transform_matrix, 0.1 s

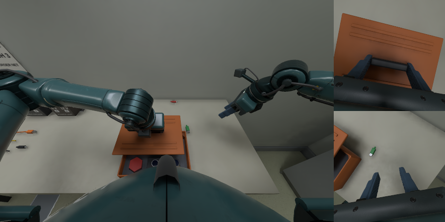R 425 -239 168, 29 30 -91, 73 -68 1, 46. L 356 64 137, 36 0 -93, 0 -100 0, 80. Base. Head 0 46. Camera 110 0 495, 70 0 -72, 0 -100 0
right matrix: 0.618 0.731 0.289 0.425 0.667 -0.683 0.299 -0.239 0.416 0.008 -0.910 0.168; gripper: 0.046
left matrix: 0.933 -0.001 0.359 0.356 -0.001 -1.000 -0.002 0.064 0.359 0.001 -0.933 0.137; gripper: 0.080
base: 0.000 0.000 0.000
head: -0.001 0.801

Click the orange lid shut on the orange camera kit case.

right matrix: 0.618 0.731 0.289 0.425 0.667 -0.683 0.299 -0.239 0.416 0.008 -0.909 0.168
left matrix: 0.937 -0.001 0.350 0.314 -0.004 -1.000 0.007 0.046 0.350 -0.008 -0.937 0.131; gripper: 0.068
head: 0.001 0.798
